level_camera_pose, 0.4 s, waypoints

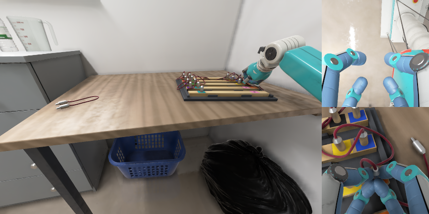R 430 154 562, 21 65 73, 55 54 -64, 2, tips 0 -11 120, 13 0 121, 0 4 116, -5 0 116. L -310 -105 -11, 4 99 -16, 51 12 85, 34, tips 0 24 123, 24 0 123, 0 -24 123, -24 0 123. Base. Head -14 29. Camera 204, 0 48 88, 100 0 0
R608539391521565573555554436002t500500500i500500500m500500500r500500500 L423474247504599484551512585034t500500500i500500500m500500500r500500500 B500500500 E500500

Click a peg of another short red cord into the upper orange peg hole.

R607540391521565573555554436000t501524482i459502445m500470467r530500466 L423474247504599484551512585035r499500501
